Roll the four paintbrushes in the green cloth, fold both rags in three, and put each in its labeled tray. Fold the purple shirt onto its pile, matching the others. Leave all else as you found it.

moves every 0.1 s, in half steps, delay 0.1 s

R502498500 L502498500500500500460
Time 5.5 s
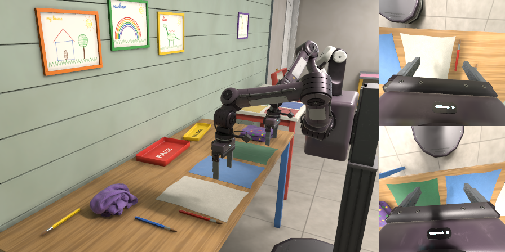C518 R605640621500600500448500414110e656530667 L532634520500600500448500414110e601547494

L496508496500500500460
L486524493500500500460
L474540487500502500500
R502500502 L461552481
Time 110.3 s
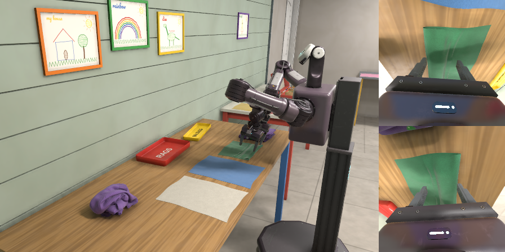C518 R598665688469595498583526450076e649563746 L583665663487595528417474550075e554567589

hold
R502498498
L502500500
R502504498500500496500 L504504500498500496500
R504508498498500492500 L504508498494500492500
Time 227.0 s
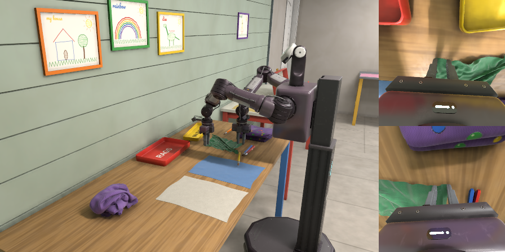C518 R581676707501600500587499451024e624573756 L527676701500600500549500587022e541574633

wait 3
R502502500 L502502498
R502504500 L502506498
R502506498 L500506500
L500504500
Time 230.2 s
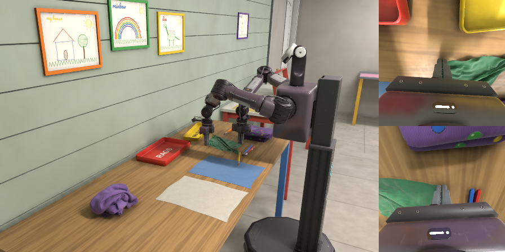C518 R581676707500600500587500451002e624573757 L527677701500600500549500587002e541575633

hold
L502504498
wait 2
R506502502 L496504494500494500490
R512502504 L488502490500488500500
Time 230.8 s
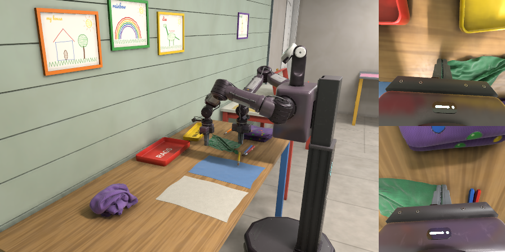C518 R581676707501600500587500451002e624573757 L527677701500600500548500588002e541575634

R516500505 L482502487498484500500
R518498507 L478500487498480500500
R520496509 L475498485500478500500
R520496507 L475496485500478500500
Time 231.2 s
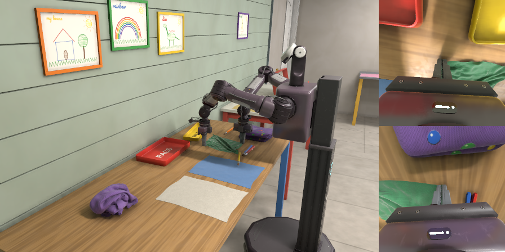C518 R585676709501600500587499451002e626573758 L522677699500600500536500593002e540576632

R518496507 L475494485500478502500
R518496507 L478494487500478502500
R520496507500498502500 L478496487500478500500
R518496507 L476496487500478500500
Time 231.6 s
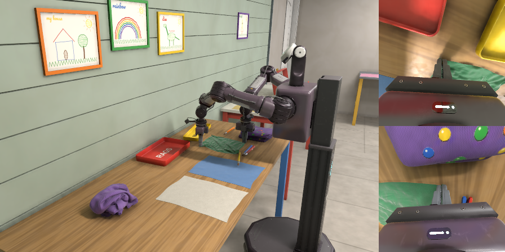C518 R589676711500600500587500451002e630573760 L517676696500600500520500598001e539577630

R516496507 L478496487500480500500
R516496505 L482496487500482500500
R514496503 L486496491500484500500
R510496502 L490496492500488500500
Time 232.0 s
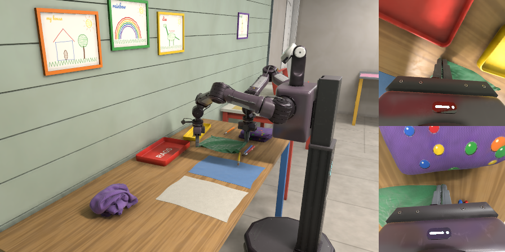C518 R592675713500600500588500452002e635573763 L512675693500600500506500600001e538578628

hold
hold
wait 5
L500498498
L496498498
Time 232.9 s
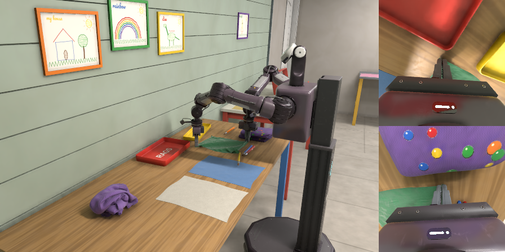C518 R593675713500600500588500452002e636573763 L511675693500600500502500600001e538578628

R506498500 L494500496
R508498500 L492500494
R508500502 L490498494
R508500502 L490498496
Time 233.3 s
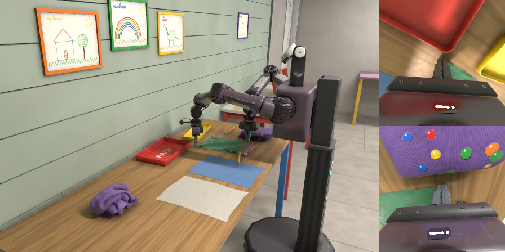C518 R594675713500600500588500452002e636573763 L509675693500600500502500600001e538579628

R508500500 L492500496
R508498500 L492500496
R508498500 L492498496
R506498500 L494498496
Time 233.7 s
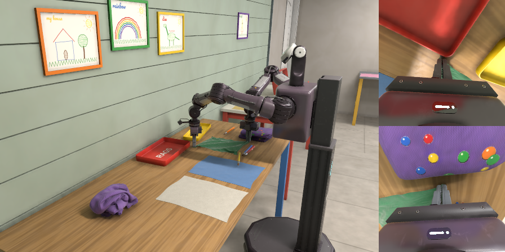C518 R595675713500600500588500452002e638573764 L507675692500600500502500600001e538579629

R504500500
R504500500
hold
hold
hold
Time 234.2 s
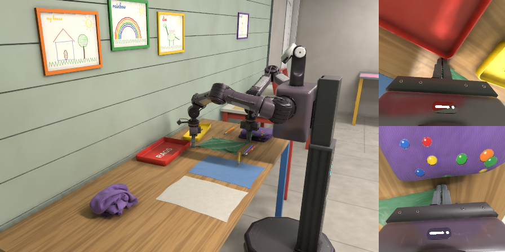C518 R595675714500600500588500452002e638573764 L506675692500600500502500600001e538579629

R500500498 L508500500
R496502498 L514502501
R496504496 L518502501
R496504496 L518502501
L512502500
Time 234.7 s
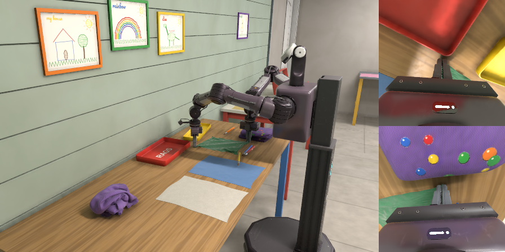C518 R595675713500600500588500452002e637573764 L509676693500600500502500600001e538579629

hold
hold
hold
R500498498502500500522 L502498498500500500518
hold
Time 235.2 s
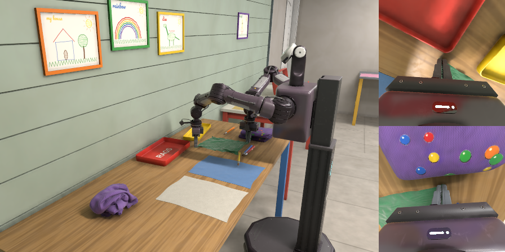C518 R594676713500600500588500452002e637573764 L510676693500600500502500600001e538579629

R500498498500500500500
L500498498
hold
R502500498
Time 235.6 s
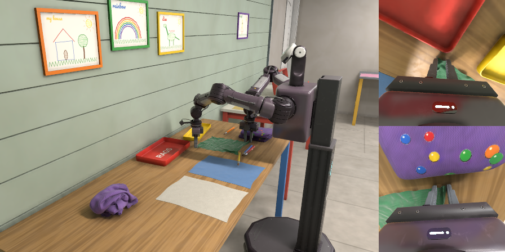C518 R594676713500600500588500452024e636573764 L510676693500600499502501600019e538579629

hold
hold
hold
R502486500e502486496 L504476498
R502474500e508482498 L504450496500498500500
